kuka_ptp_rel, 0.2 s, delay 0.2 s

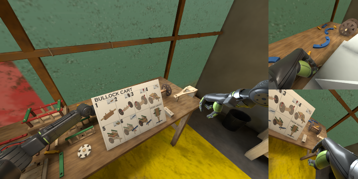R joints 57 74 -40 117 78 -75 19, 452 -312 216, 0 0 -100, 94 34 0, 13, tips 15 27 125, 16 66 125, 7 44 74, -10 40 66, -22 39 60. L joints 39 47 -47 88 66 -41 43, 564 196 18, 1 -61 -79, -100 -8 5, 0, tips 18 -38 124, 17 -51 125, 6 -45 65, -10 -41 58, -21 -41 52. Torso joints 395. Base. Camera 108 7 581, 81 7 -58, 8 -100 0

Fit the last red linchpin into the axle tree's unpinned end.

R: PTP_REL {A1 0.01, A2 -0.05, A3 -0.01, A4 -0.06, A5 -0.02, A6 -0.02, A7 -0.02}
R: GRIP(12.8)
L: PTP_REL {A1 0.87, A2 -0.35, A3 -0.29, A4 -1.39, A5 2.49, A6 -0.51, A7 -4.34}
